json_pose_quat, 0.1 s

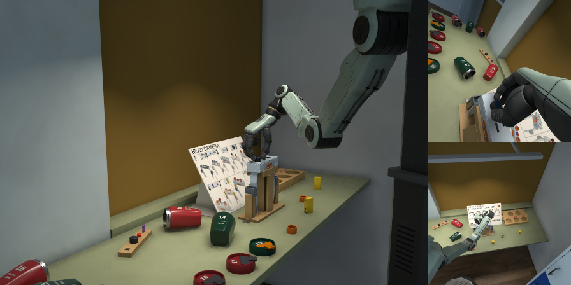R 685 -28 1024, 1 0 -100, 22 98 0, 22, tips 19 33 149, 31 75 150, 8 72 150, -14 48 79. Base. Camera -663 826 1327, 89 -44 -16, -44 -90 -1
{"arm": {"position": [0.685, -0.028, 1.024], "rotation": [0.003, 0.110, 0.994, 0.001], "gripper": 0.022, "thumb": [0.019, 0.033, 0.149], "index": [0.031, 0.075, 0.150], "middle": [0.008, 0.072, 0.150], "ring": [-0.014, 0.048, 0.079]}, "base": [0.000, 0.000, 0.000]}

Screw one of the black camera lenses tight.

{"arm": {"rotation": [-0.001, 0.109, 0.994, 0.002], "gripper": 0.006, "thumb": [0.020, 0.041, 0.148], "index": [0.031, 0.075, 0.149], "ring": [-0.014, 0.048, 0.076]}}
